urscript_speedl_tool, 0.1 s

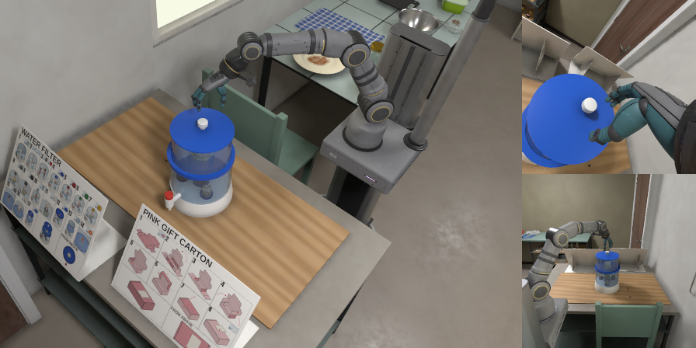R -46 925 1065, -1 100 -2, -96 -1 -29, 58, tips 13 5 105, 20 75 106, 6 75 105. Base. Camera 1317, 9 75 66, 99 -11 0

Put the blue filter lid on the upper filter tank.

speedl(in_tool([-0.039, -0.054, -0.040, 0.00, 0.00, 0.00]), a=5)
rq_move(64)
set_thumb([0.000, 0.000, 0.000])
set_index([0.000, 0.000, 0.000])
set_middle([0.000, 0.000, 0.000])
set_base([0.000, 0.000, 0.00])
